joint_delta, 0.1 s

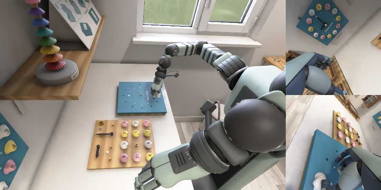R joints 137 99 46 120 63 -12 -116, 364 -346 47, -1 -1 -100, 62 79 -2, 31, tips 14 9 91, 13 69 92, 5 37 62, -8 34 55. L joints 151 32 56 96 67 -18 -29, 529 193 333, 0 0 -100, -100 0 0, 81, tips 13 10 103, 18 -89 104, 3 -89 105, -11 -90 102. Torso joints 672. Base. Camera 615 303 672, -19 -72 -67, -98 19 7

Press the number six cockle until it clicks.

R517490524518517487538501t500500500i500500500m500500500r500500500 L501502500502500500500500 B500500500
